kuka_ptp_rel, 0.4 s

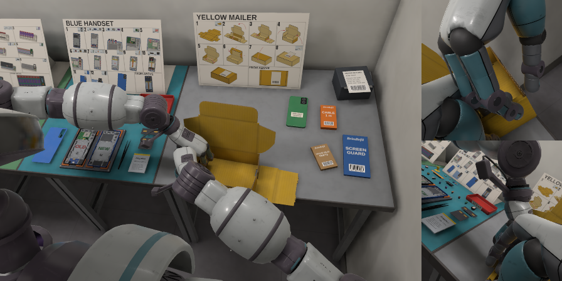R joints 45 45 -55 136 16 -70 49, 503 -28 81, 11 15 -98, 90 40 17, 21, tips 21 36 153, 30 80 155, 6 75 152. L joints 93 37 -98 105 85 -43 -23, 581 -29 27, -1 3 -100, -5 100 3, 6, tips 20 -45 152, 29 -71 154, 6 -72 153. Torso joints 496. Base. Camera 22 -358 986, 55 25 -79, 29 -95 -10

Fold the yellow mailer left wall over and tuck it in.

R: PTP_REL {A1 1.25, A2 -0.01, A3 0.99, A4 1.71, A5 1.84, A6 -2.38, A7 -0.02}
R: GRIP(29.1)
R: SET_middle({middle_x -0.1, middle_y 2.6, middle_z -0.1})
L: PTP_REL {A1 -0.06, A2 0.06, A3 -0.05, A4 0.14, A5 -0.16, A6 0.07, A7 0.13}
L: GRIP(0.0)
